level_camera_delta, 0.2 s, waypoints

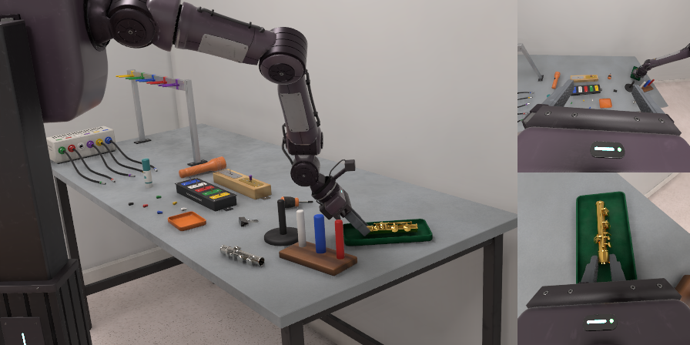R 205 629 1525, 64 77 -2, -4 0 -100, 21. L -503 133 1729, 87 42 26, 33 -9 -94, 110. Camera 654, -3 29 96, 100 9 0

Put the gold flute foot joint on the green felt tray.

R500500500500500500515 L500500500500500500500
